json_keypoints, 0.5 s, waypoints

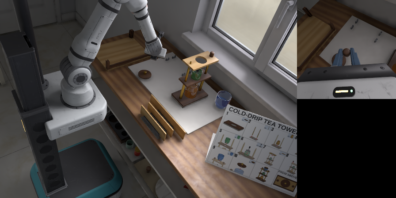R 566 85 939, 50 45 -74, 66 -75 -1, 21. Base. Camera -242 -906 1884, 44 54 -71, 84 -53 11
{"arm": {"points": [506.1, 31.4, 1027.8, 552.5, 100.3, 938.8, 579.5, 69.6, 938.6]}, "base": [0.0, 0.0, 0.000]}

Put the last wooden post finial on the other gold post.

{"arm": {"points": [521.9, -86.1, 1157.9, 597.4, -58.9, 1068.1, 601.6, -78.5, 1068.0]}, "base": [0.1, 0.0, 0.000]}
